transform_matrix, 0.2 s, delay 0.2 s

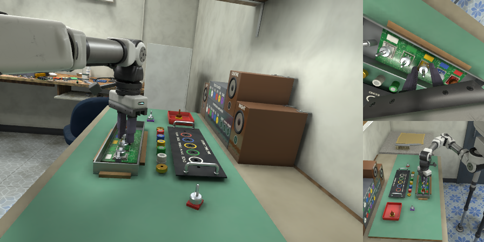R 614 -23 44, 0 0 -100, -53 85 0, 30. Base. Camera 579 -616 272, 29 92 -27, 95 -27 12
matrix: -0.849 -0.528 -0.001 0.614 -0.528 0.849 -0.002 -0.023 0.002 -0.001 -1.000 0.044; gripper: 0.030
base: 0.000 0.000 0.000

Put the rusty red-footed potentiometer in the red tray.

matrix: -0.849 -0.528 -0.002 0.614 -0.528 0.849 -0.004 -0.023 0.004 -0.002 -1.000 0.051; gripper: 0.035
